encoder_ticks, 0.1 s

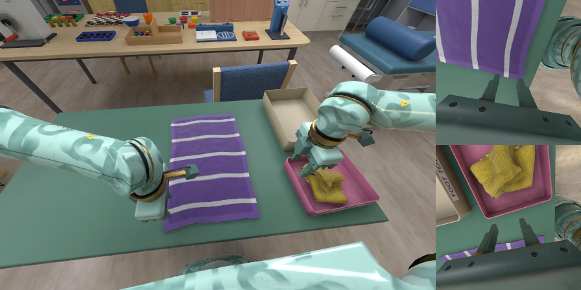R joints 101 71 -101 136 -128 99 -51, 353 -281 909, 0 0 -100, -100 6 0, 46. L joints 102 30 -109 137 106 -92 43, 307 102 884, 1 1 -100, -100 5 -1, 37. Torso joints 282. Base. Head -9 53. Camera 162 -12 1309, 59 -9 -80, -16 -99 0
3193,2860,897,3599,595,3178,1462,46,3212,2389,813,3608,3254,998,2535,37,282,0,0,2048,1946,2651

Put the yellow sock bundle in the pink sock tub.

3212,2984,893,3594,602,3190,1326,49,3212,2389,812,3607,3254,998,2535,37,282,0,0,2048,1946,2651
